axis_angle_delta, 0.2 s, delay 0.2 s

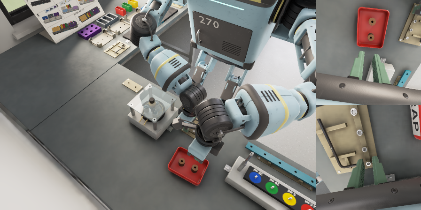R 455 86 26, 0 0 -100, 100 -2 0, 18. L 597 208 172, 0 0 -100, -100 1 0, 18. Base. Camera 872 272 781, -46 -38 -80, -60 80 -3

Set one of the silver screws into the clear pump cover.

right position: 0.0 0.0 0.1; gripper: 0.0
left position: 0.0 0.0 0.0; gripper: 1.8
base: 0.0 0.0 0.0
